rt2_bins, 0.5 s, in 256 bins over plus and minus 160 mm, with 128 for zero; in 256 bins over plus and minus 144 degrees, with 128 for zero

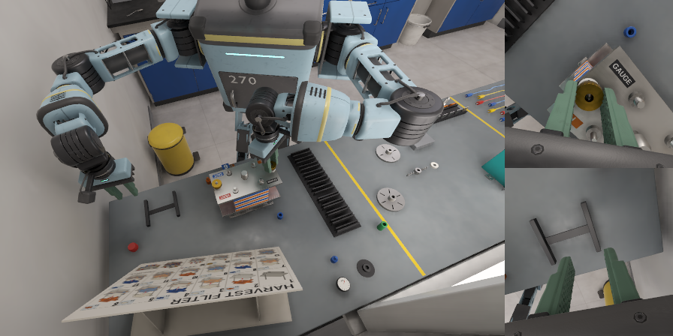R 537 -311 159, 0 0 -100, 43 -90 0, 33. L 377 85 164, 6 13 -99, 91 -42 0, 26. Base. Camera 783 121 726, -56 -13 -82, -18 98 -4

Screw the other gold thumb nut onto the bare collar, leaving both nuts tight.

0 128 128 128 128 128 128 179 128 127 128 128 128 128 166 128 128 128
